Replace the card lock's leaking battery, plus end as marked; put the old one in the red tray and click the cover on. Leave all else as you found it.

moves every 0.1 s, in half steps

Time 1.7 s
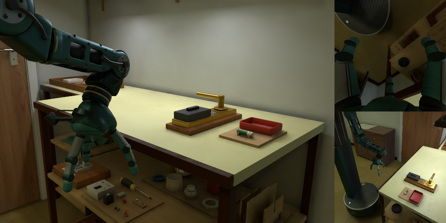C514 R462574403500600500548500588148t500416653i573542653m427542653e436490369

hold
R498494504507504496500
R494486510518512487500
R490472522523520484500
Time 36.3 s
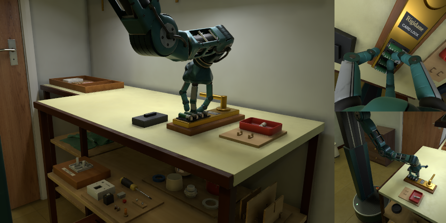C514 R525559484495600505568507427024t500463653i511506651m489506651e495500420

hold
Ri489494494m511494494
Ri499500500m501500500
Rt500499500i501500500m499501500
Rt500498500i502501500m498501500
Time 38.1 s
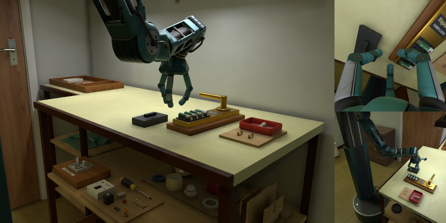C514 R504553490498600502571503429041t500470653i525514653m475514653e485504421

R408518528496496496500
R423526523497496497500
R447524517
R473518509500498500500
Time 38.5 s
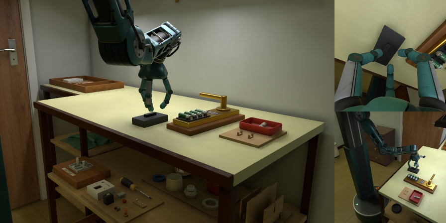C514 R489557494500600500572500431042t500470653i526515653m475515653e477506422

R491508503
hold
R500500500
hold
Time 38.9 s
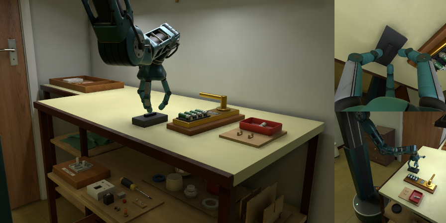C514 R489558495500600500573500431042t500470653i526515653m475515653e476506422

R500506500t500506500i495497500m505497500
R499518501
R497526500t500506500m505497500
R499526499t500506500i495497500m505497500
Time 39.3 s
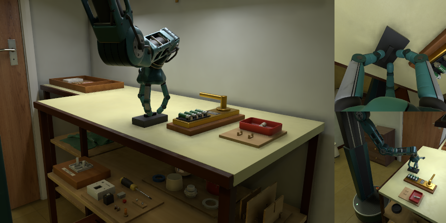C514 R488562495500600500573500431031t500477653i521512653m480512653e476506422

R500520500t500506500i495497500m505497500
Rt500501500i495497500m505497500
R501504499i495497500m505497500
Ri495497500m505497500
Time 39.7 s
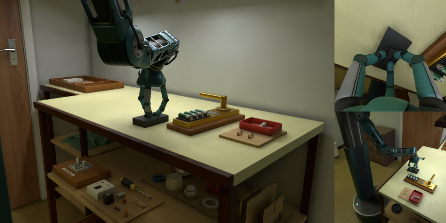C514 R488563494500600500573500431021t500479653i515509653m484509653e476506422

Ri495497500m505497500
Ri495497499m506497499
Ri499499499m506497499
Rm506497499
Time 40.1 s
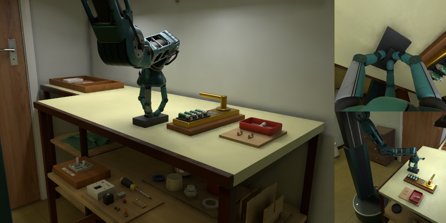C514 R489563494500600500573500431016t500478653i513507653m488507653e476506422

Rm506497499
Rm506497499
Rm506497499
Rt500501499m506497499
Rt500517492i483490489m518489487
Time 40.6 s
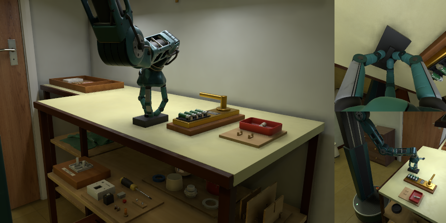C514 R489563494500600500573500431014t500477653i513507652m492505653e476506421

Rt500531482i468481473m533481469
Rt500540472i461478458m541477451
Ri465480463m539477454
hold
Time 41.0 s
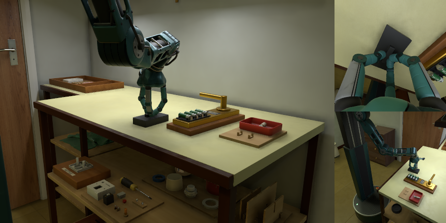C514 R489564495500600500573500431005t500479652i505503648m495503651e476506421

R500496500m538478455
R499484501
R503464500
R510444496
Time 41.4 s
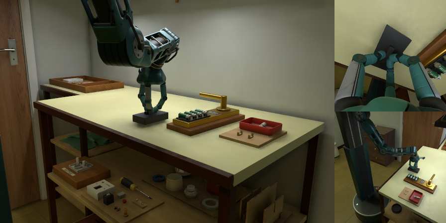C514 R489560495500600500573500432005t500479652i505503648m495503651e476506421

R529434487500502500500
R555438474500504500500
R578454463499506501500
R592474458499506501500
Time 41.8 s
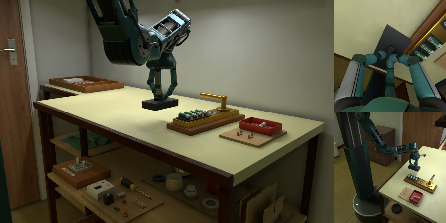C514 R499548490500600500571500430005t500479652i505503648m495503651e481505421

R598490455500506500500
R596500457499506499500
R582506462499506499500
R559508472
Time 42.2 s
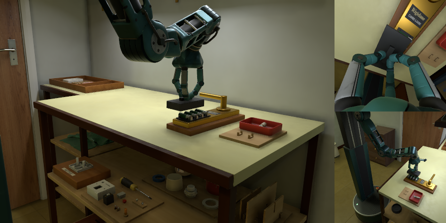C514 R520547481500600500568500426005t500479652i505503648m495503651e490503419

R533508483500502500500
R513504493
hold
hold
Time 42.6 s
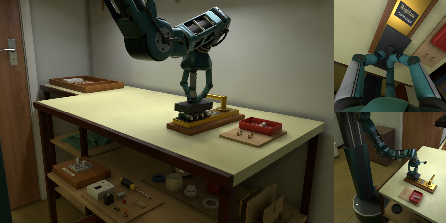C514 R524548479500600500567500426005t500479652i505503648m495503651e492502418

hold
hold
R500504500499502499500
R501508501
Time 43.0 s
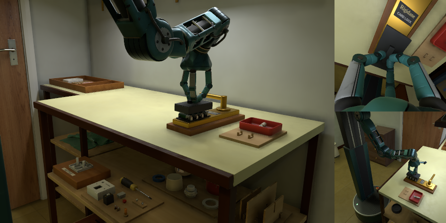C514 R524549479500600499566499425005t500479652i505503648m495503651e492502418

R501518501
R500526500m538478456
R500530500
R500530500
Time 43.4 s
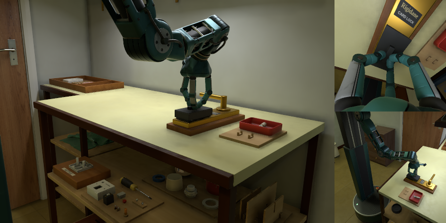C514 R525554479500600499566499425005t500479652i505503648m495503651e492503418

R500526500
R500526500
R500530500
R501530501m539478455
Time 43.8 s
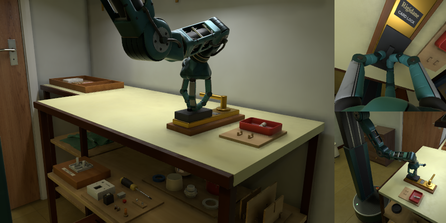C514 R524555479501600501566500425005t500479652i505503648m495503651e492503417

R501520501
R501510501
R501502501
R501498501
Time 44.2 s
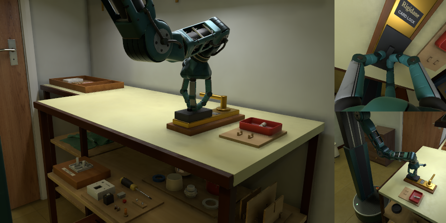C514 R524555479500600500566500425005t500479652i505503648m495503651e492503417

R501496501
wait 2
R501498501t500522490i480489485m523487481
R501500501t500499500i499500500m501500500
Ri501500500m499500500
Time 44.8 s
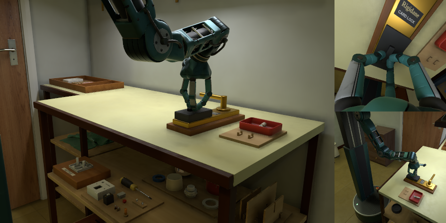C514 R524554479501600499566499425006t500478652i505503648m494503652e492503417

Rt500499500i501501500m499500500
R499498501t500499500i502501500m499500499
R497488500t500498500i502501500m499501499
R495458494t500491499i512507502m488507499
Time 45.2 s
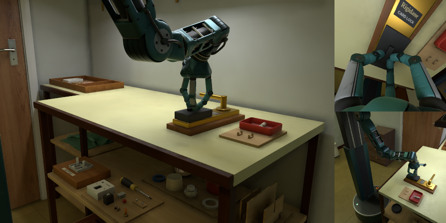C514 R525553479501600500566499425012t500475652i508504648m492505652e492503417

R492428488t500486500i518511503m476514499
R489412485t500483500i522513503m476514501
R488410484t500482500i521512502m479512501
R491430487t500482500i520511501m483510501
